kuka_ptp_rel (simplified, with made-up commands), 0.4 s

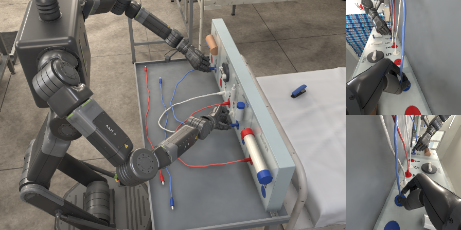R joints 40 32 -66 82 43 -13 -58, 571 -69 56, 83 3 -56, 0 100 6, 0, tips 18 36 124, 16 53 126, 6 45 63, -10 42 56, -22 42 51. L joints 58 54 -95 69 11 24 -7, 575 307 51, 82 -3 -57, 0 100 -5, 0, tips 18 -37 124, 19 -50 125, 6 -44 67, -10 -41 60, -22 -40 53. Torso joints 378. Base. Camera 222 -1032 1064, 9 72 -69, 99 -14 -1

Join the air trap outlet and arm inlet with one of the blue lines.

R: PTP_REL {A1 -0.43, A2 0.15, A3 0.39, A4 0.47, A5 -0.50, A6 -0.17, A7 0.15}
L: PTP_REL {A1 -1.13, A2 1.73, A3 0.99, A4 2.62, A5 0.29, A6 -0.87, A7 -1.14}
L: GRIP(13.0)
L: SET_thumb({thumb_x -1.7, thumb_y 6.8, thumb_z 0.3})
L: SET_index({index_x -1.6, index_y -5.5, index_z 0.0})
L: SET_middle({middle_x 0.0, middle_y 0.1, middle_z 1.6})
L: SET_ring({ring_x 0.1, ring_y 0.0, ring_z 1.8})
L: SET_little({little_x 0.0, little_y 0.2, little_z 2.2})
SET_base({forward 0.3, left 0.0, turn_left 0.03})
